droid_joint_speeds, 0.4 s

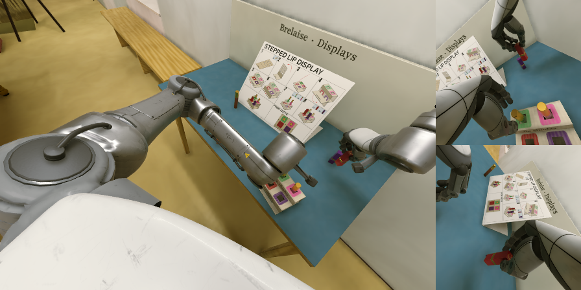R joints 71 67 -75 116 -135 60 -143, 606 -219 169, 23 -31 -92, 83 56 2, 15, tips 16 35 134, 25 67 135, 6 66 135, -11 60 131. L joints 65 30 -88 129 24 -92 98, 484 -48 121, 1 0 -100, -96 28 -1, 37, tips 14 -24 134, 25 -77 135, 6 -77 135, -12 -76 131. Torso joints 779. Base. Camera 120 32 648, 51 28 -81, 48 -88 0

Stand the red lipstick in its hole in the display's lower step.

[0.11, -0.22, 0.05, 0.46, -0.06, 0.35, 0.19, 1.00, 0.000, 0.000, 0.000, 0.000, 0.000, 0.000, 0.000, 0.000, 0.000, 0.000, 0.000, 0.000, 0.12, 0.62, 0.15, 0.09, 0.30, 0.76, -0.73, 0.64, 0.000, 0.000, 0.000, 0.000, 0.000, 0.000, 0.000, 0.000, 0.000, 0.000, 0.000, 0.000, 0.000, 0.000, 0.000, 0.000]
